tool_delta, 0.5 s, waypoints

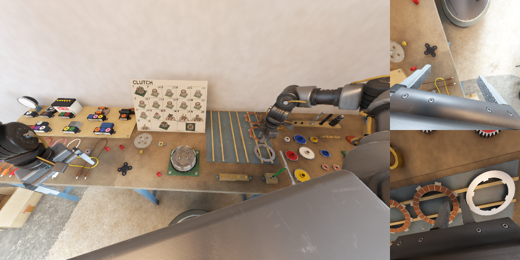R 383 616 429, 0 100 0, -4 0 -100, 26. L -420 449 158, 0 100 0, -53 0 -85, 110. Base. Head -15 51. Camera 641, 0 78 62, 100 0 0

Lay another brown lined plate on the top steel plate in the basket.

R500500506500500500481 L500500500 B500500500
